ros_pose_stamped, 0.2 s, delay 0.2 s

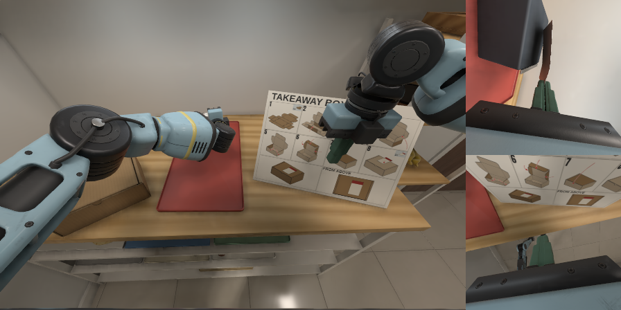R 451 -228 219, 1 2 -100, 1 -100 -2, 0. L 780 81 120, 95 22 -22, 21 6 98, 0. Base. Head 0 45. Camera 182 0 494, 71 0 -71, 0 -100 0
right_pose: {position: {x: 0.4508, y: -0.2280, z: 0.2186}, orientation: {x: -1.000, y: -0.006, z: -0.003, w: 0.008}}
right_gripper: {position: 0.0000}
left_pose: {position: {x: 0.7803, y: 0.0809, z: 0.1204}, orientation: {x: 0.482, y: 0.615, z: 0.486, w: 0.392}}
left_gripper: {position: 0.0001}
base: {forward: 0.0000, left: 0.0000, turn_left: 0.000}
head: {pan: 0.001, tilt: 0.785}

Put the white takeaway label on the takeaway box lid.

right_pose: {position: {x: 0.4511, y: -0.2279, z: 0.2184}, orientation: {x: -1.000, y: -0.006, z: -0.003, w: 0.008}}
right_gripper: {position: 0.0003}
left_pose: {position: {x: 0.7556, y: 0.0731, z: 0.1617}, orientation: {x: 0.550, y: 0.614, z: 0.420, w: 0.379}}
left_gripper: {position: 0.0000}
